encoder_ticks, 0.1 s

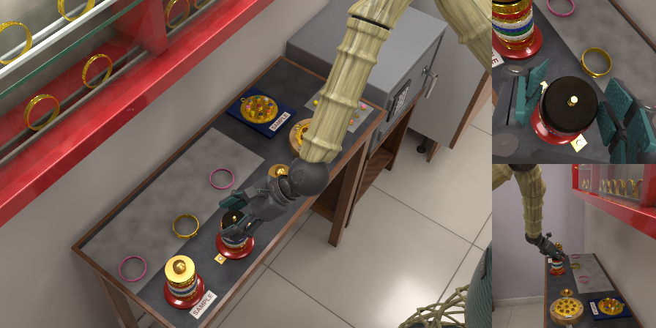R joints 128 19 37 124 35 39 115, 726 10 108, 65 27 -71, 39 -92 1, 66. Torso joints 595. Base. Camera 479 608 1193, 20 -56 -80, -94 -34 0
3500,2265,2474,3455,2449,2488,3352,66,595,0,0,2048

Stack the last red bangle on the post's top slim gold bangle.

3501,2263,2473,3454,2453,2484,3350,62,595,0,0,2048
